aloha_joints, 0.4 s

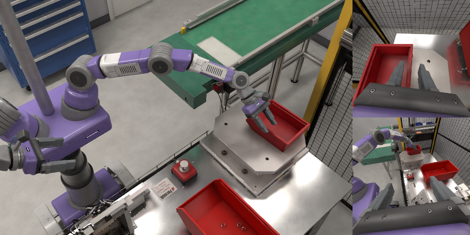R joints -9 4 -14 110 48 67 66, 408 -85 483, 17 87 -46, 99 -13 11, 94. L joints 38 55 -15 44 40 34 102, 610 632 228, 70 15 -70, 0 -98 -21, 38. Torso joints 302. Camera 1116 -207 1378, -51 39 -76, 63 78 -3
[0.659, 0.957, -0.253, 0.776, 0.704, 0.590, 1.772, 0.40, -0.150, 0.067, -0.241, 1.925, 0.834, 1.170, 1.157, 1.00, 0.302]

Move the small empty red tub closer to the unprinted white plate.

[0.681, 1.058, -0.232, 0.712, 0.706, 0.497, 1.691, 0.37, -0.149, 0.066, -0.242, 1.926, 0.834, 1.170, 1.156, 1.00, 0.302]
